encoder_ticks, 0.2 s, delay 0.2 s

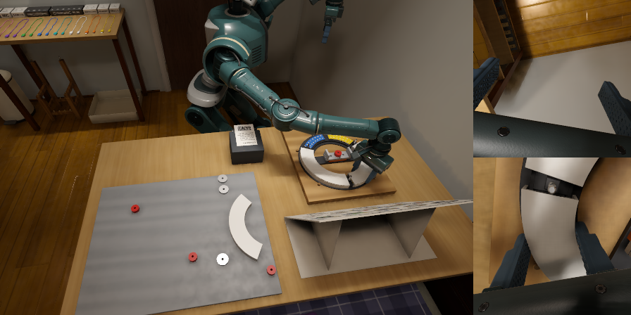R joints 80 38 -67 42 -108 95 130, 603 -416 46, 0 -1 -100, -78 62 -1, 49. L joints 126 40 -96 106 -59 99 -114, 389 150 266, 0 0 -100, 0 100 0, 110. Torso joints 258. Base. Camera 321 -1083 792, -16 63 -76, 96 27 1
2956,2478,1282,2527,818,3127,3530,49,3478,2504,952,3249,1374,3173,755,110,258,0,0,2048

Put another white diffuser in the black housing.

2951,2481,1285,2528,822,3121,3529,39,3477,2504,952,3248,1374,3173,755,110,258,0,0,2048
